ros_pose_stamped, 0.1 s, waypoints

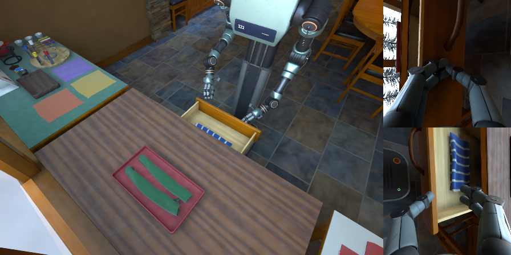R 256 -148 817, 51 41 -76, 83 0 56, 50, tips 0 -34 146, 12 33 147, -12 33 147. L 230 123 704, 75 -41 -52, -56 0 -83, 0, tips 0 6 145, 12 -5 146, -12 -1 144. Base. Camera 1111 364 1724, -49 -38 -78, -62 79 0
right_pose: {position: {x: 0.2560, y: -0.1484, z: 0.8171}, orientation: {x: 0.618, y: 0.705, z: 0.344, w: 0.063}}
right_gripper: {position: 0.0499}
right_thumb: {thumb_x: 0.0000, thumb_y: -0.0342, thumb_z: 0.1455}
right_index: {index_x: 0.0115, index_y: 0.0328, index_z: 0.1466}
right_middle: {middle_x: -0.0115, middle_y: 0.0327, middle_z: 0.1467}
left_pose: {position: {x: 0.2300, y: 0.1230, z: 0.7044}, orientation: {x: -0.540, y: 0.683, z: -0.454, w: 0.191}}
left_gripper: {position: 0.0000}
left_thumb: {thumb_x: 0.0000, thumb_y: 0.0059, thumb_z: 0.1446}
left_index: {index_x: 0.0115, index_y: -0.0050, index_z: 0.1461}
left_middle: {middle_x: -0.0115, middle_y: -0.0007, middle_z: 0.1442}
base: {forward: 0.0000, left: 0.0000, turn_left: 0.000}

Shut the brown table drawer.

right_pose: {position: {x: 0.2564, y: -0.1492, z: 0.8166}, orientation: {x: 0.618, y: 0.705, z: 0.343, w: 0.063}}
right_gripper: {position: 0.0494}
right_thumb: {thumb_x: 0.0000, thumb_y: -0.0340, thumb_z: 0.1455}
right_index: {index_x: 0.0115, index_y: 0.0325, index_z: 0.1466}
right_middle: {middle_x: -0.0115, middle_y: 0.0329, middle_z: 0.1467}
left_pose: {position: {x: 0.2570, y: 0.1258, z: 0.7044}, orientation: {x: -0.547, y: 0.684, z: -0.450, w: 0.174}}
left_gripper: {position: 0.0005}
left_thumb: {thumb_x: 0.0000, thumb_y: 0.0045, thumb_z: 0.1437}
left_index: {index_x: 0.0115, index_y: -0.0049, index_z: 0.1461}
left_middle: {middle_x: -0.0115, middle_y: -0.0020, middle_z: 0.1457}
base: {forward: -0.0002, left: 0.0000, turn_left: 0.000}
